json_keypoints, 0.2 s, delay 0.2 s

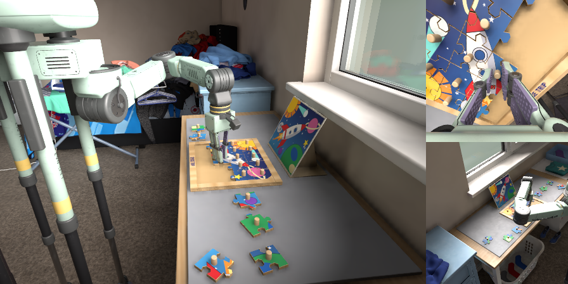R 574 -6 41, 0 1 -100, -85 -52 -1, 16. Base. Camera 472 -826 452, 9 91 -41, 99 -11 -3
{"arm": {"points": [573.1, -6.7, 160.7, 589.3, 3.4, 40.8, 558.2, -15.6, 40.6]}, "base": [0.0, 0.0, 0.000]}

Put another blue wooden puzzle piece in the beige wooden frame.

{"arm": {"points": [573.1, -6.6, 163.8, 593.4, 5.9, 43.9, 554.0, -18.2, 43.6]}, "base": [0.1, 0.2, 0.000]}
